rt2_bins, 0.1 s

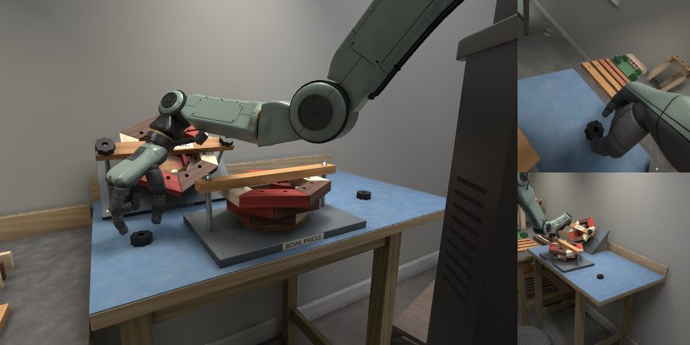R 169 599 49, 0 0 -100, -83 55 0, 32, tips 19 21 149, 20 92 150, 8 52 90, -13 48 80. Base. Camera -355 251 281, 96 17 -22, 17 -99 -1

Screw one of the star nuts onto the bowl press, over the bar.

0 128 128 121 128 128 128 183 128 128 128 128 128 128 128 128 128 128 128 128 128 128 128
